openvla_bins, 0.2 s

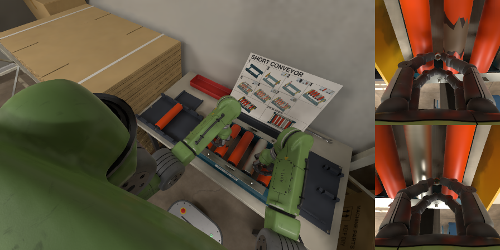R 333 194 677, -1 56 83, 83 46 -31, 7, tips 18 -13 146, 18 11 146, -18 5 146, -18 -5 146. L 148 80 756, -1 57 82, 76 54 -37, 7, tips 18 12 147, 18 -12 146, -18 -5 145, -18 6 145. Base. Camera 779, 0 -56 -83

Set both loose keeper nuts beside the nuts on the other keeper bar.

151 103 145 128 131 130 0 128 128 128 128 128 128 128 128 128 128 128 128 152 103 145 128 126 124 0 128 128 128 128 128 128 128 128 128 128 128 128 128 128 128
